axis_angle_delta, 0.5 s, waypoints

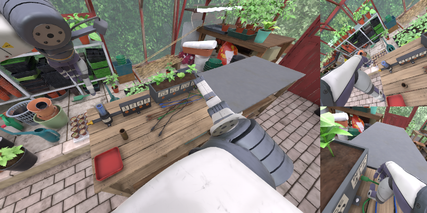R 500 -803 841, 42 -11 -90, -25 -97 0, 9, tips 18 30 106, 18 64 107, 7 43 74, -10 40 66, -22 39 59. L 520 -52 1228, 0 0 -100, -100 0 0, 96, tips 15 12 123, 21 -106 124, 4 -106 125, -13 -107 122, -28 -104 102. Base. Camera 113 -50 1452, 52 -43 -74, -63 -77 0

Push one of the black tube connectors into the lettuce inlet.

right position: -5.4 5.5 2.4; rotation: -0.01 0.00 1.00 21.6; gripper: 0.1; thumb: 0.1 0.4 -0.2; index: 0.1 -0.5 -0.2; middle: 0.0 0.0 -0.1; ring: 0.0 0.0 -0.1; little: 0.1 0.0 -0.1
left position: -0.2 0.0 0.1; rotation: 0.16 -0.99 0.03 0.1
base: 0.0 0.0 0.0
